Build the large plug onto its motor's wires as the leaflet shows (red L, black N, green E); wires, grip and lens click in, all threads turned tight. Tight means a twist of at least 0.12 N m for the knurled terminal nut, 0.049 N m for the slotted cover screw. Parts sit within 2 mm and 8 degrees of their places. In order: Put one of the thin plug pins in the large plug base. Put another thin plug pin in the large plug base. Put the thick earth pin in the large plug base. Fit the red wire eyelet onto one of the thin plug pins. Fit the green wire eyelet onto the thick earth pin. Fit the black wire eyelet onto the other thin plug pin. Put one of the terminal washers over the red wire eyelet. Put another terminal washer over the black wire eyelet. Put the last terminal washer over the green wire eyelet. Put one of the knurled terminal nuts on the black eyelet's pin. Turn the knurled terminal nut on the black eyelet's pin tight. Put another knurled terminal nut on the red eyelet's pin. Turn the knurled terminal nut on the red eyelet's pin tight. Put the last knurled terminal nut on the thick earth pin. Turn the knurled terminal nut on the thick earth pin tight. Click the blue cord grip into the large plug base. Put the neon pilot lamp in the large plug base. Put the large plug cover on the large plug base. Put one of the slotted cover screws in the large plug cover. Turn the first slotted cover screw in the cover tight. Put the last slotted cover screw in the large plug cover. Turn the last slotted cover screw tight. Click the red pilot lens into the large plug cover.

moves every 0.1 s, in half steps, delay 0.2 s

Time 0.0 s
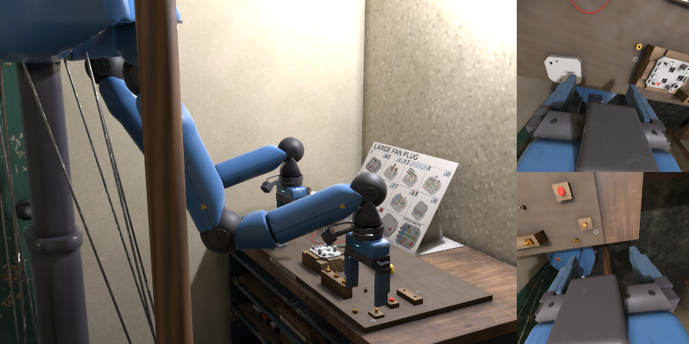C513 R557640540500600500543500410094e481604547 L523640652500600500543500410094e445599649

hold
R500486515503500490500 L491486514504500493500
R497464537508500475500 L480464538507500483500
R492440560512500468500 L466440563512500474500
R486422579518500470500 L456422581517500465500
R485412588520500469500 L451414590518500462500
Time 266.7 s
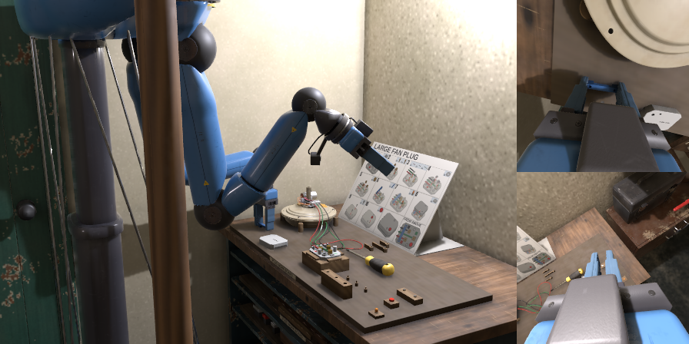C513 R574578567577564499499500400014e475599571 L504657709500600500555500417053e432599675

L500500500500500500490
L498500499500500500490
hold
hold
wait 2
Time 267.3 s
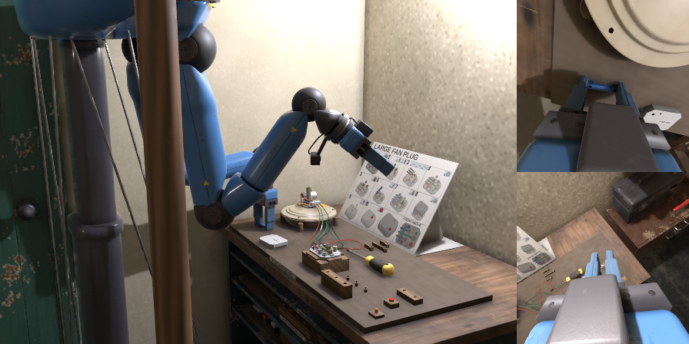C513 R574578567577564499499500400014e475599571 L504657709500600500555500417053e432599675

hold
L500488500
L500474500500498500500
L500456500500492500500
L501442496500482500500
L510422482500466500500
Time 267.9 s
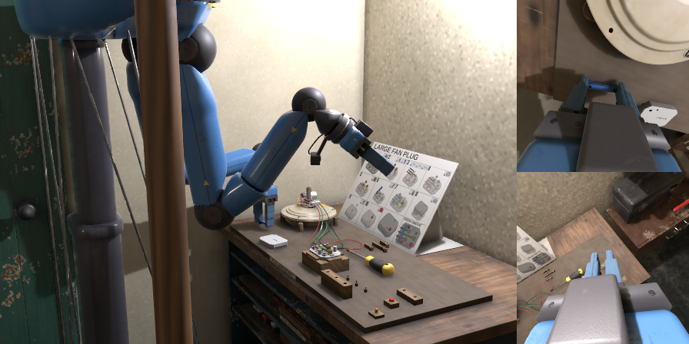C513 R574578567577564499499500400014e475599571 L504651709500600500557500418053e432599675

L520414462500454500500
L537442428499450502500
L552478399499448502500
L558496386498450499500
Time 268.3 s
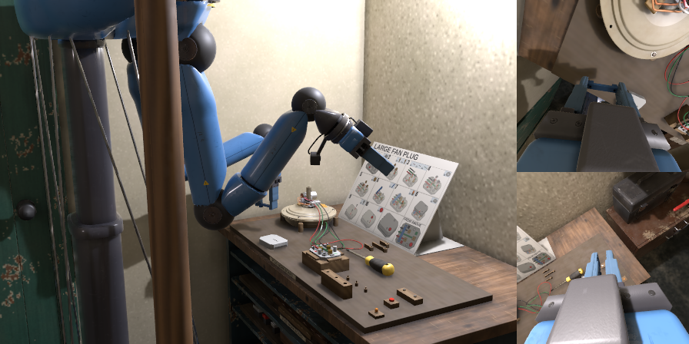C513 R574577567577564499499500400014e475599571 L508636700500600500580500440053e436598675

L557498382498452499500
L557500382498452499500
L559500384499452497500
L559500382499450497500
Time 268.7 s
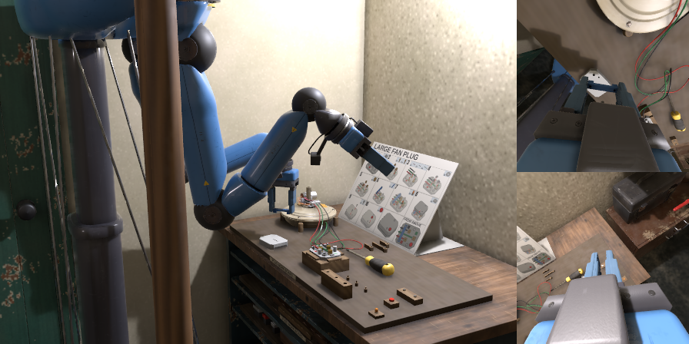C513 R574578567577564499499500400014e475599571 L521635675499600501596501474053e444597671

L557500382498450499500
L559500382498452499500
L559500384498452499500
L553504395498454499500
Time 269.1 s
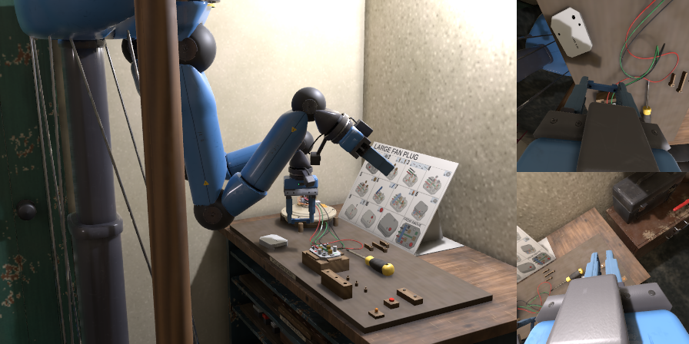C513 R574577567577564499499500400014e475599571 L534635649499600500599500511053e457592663

L541512414501462498500
L524526451501476498500
L507532483498488499500
L500522500
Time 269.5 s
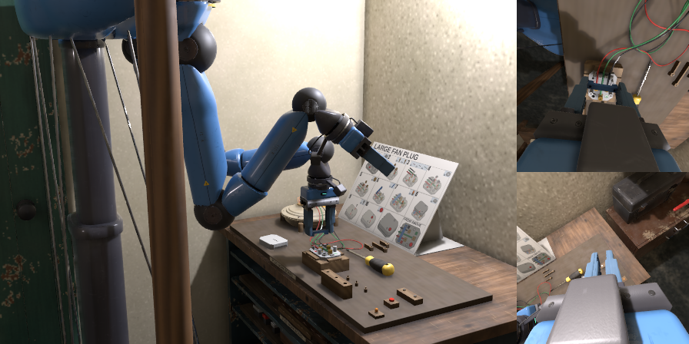C513 R574578567577564499499500400014e475599571 L542638631499600501593500538053e467586655

hold
hold
hold
hold
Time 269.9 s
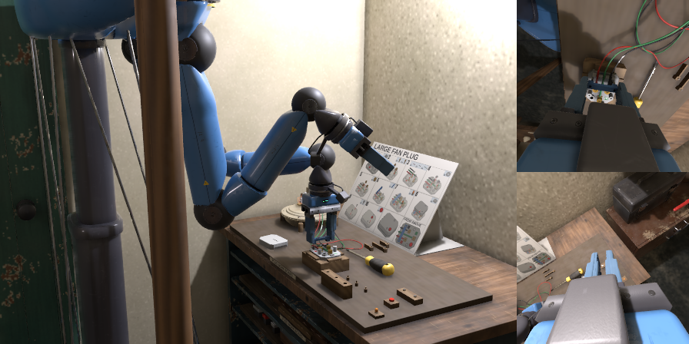C513 R574577568577564499499500400014e475599571 L542641631500600500592500540053e466586655

L500506500501498498500
L499512502
L499512502500498500500
L499510502
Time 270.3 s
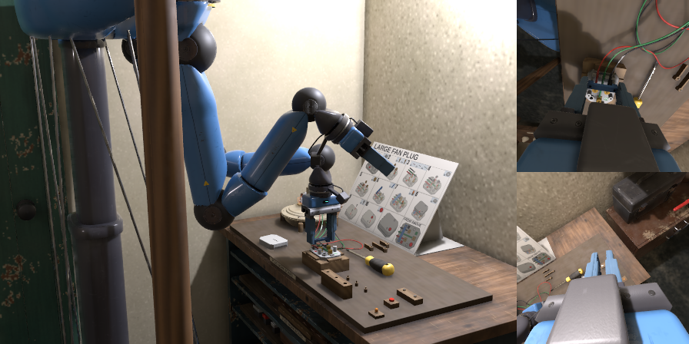C513 R574578567577564499499500400014e475599571 L542642631500600500591500540053e466586655

hold
hold
hold
L501504498
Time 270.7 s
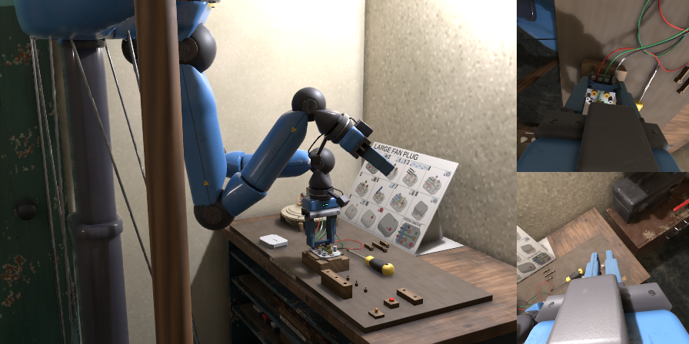C513 R574578567577564499499500400014e475599571 L542644631500600500591500541053e466586655

L500510500
L500512500
L500512500
L500512500
L498518499
